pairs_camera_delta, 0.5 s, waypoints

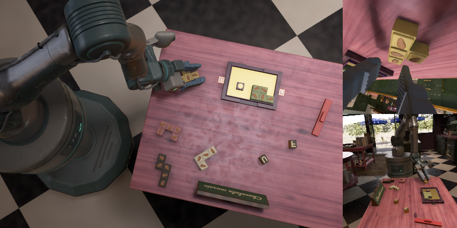R 81 -147 1276, 72 -13 68, -33 -93 16, 33. Base. Camera 1272, -1 -17 -99

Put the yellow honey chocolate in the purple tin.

position x=+0 y=+4 z=+12 rotation rx=-0.5 ry=-0.5 rz=-0.4 | base forward=+1 left=+0 turn_left=+0.0
